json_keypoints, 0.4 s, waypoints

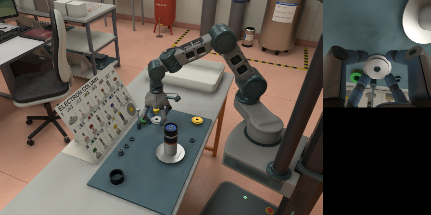R 500 182 99, 0 0 -100, 38 93 0, 52, tips 0 -36 157, 36 0 157, 0 36 157, -35 0 157. Camera -106 949 890, 48 -64 -59, -80 -60 0
{"arm": {"points": [500.0, 181.9, 219.1, 486.6, 148.6, 99.0, 514.1, 215.6, 99.2], "thumb": [0.0, -35.9, 156.5], "index": [36.0, 0.0, 157.0], "middle": [0.0, 35.5, 156.9], "ring": [-35.3, 0.0, 157.5]}}

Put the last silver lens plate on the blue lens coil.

{"arm": {"points": [447.7, 211.9, 325.9, 436.8, 185.0, 206.0, 458.6, 238.1, 205.9], "thumb": [0.0, -25.9, 153.1], "index": [16.8, 0.0, 150.3], "middle": [0.0, 18.5, 150.5], "ring": [-16.2, 0.0, 150.0]}}
